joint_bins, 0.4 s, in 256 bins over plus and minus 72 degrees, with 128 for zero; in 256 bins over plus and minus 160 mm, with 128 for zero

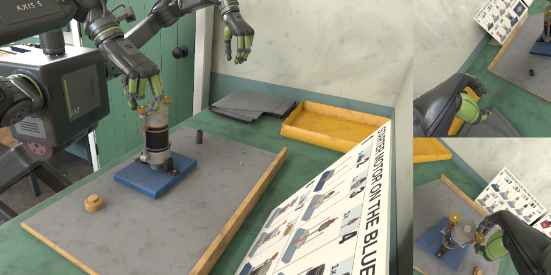R joints 144 53 -105 116 97 -89 70, 410 -213 205, 0 0 -100, 99 -16 0, 24, tips 14 27 124, 24 66 125, 6 67 125, -10 42 56, -22 42 51. L joints -41 138 62 76 129 -69 -10, 529 210 239, 0 0 -100, -76 65 0, 33, tips 15 -23 125, 24 -70 125, 6 -71 125, -10 -40 66, -22 -39 59. Torso joints 255. Base. Camera 678 -728 427, -21 87 -46, 96 26 5

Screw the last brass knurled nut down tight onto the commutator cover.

112 142 140 116 154 147 40 71 129 127 128 128 130 128 128 128 128 128 127 134 128 127 131 128 128 128 128 128 128 128 86 128 128 128 128 128 128 128 128 128 128 128 128 128 128 128 129 128 128 128
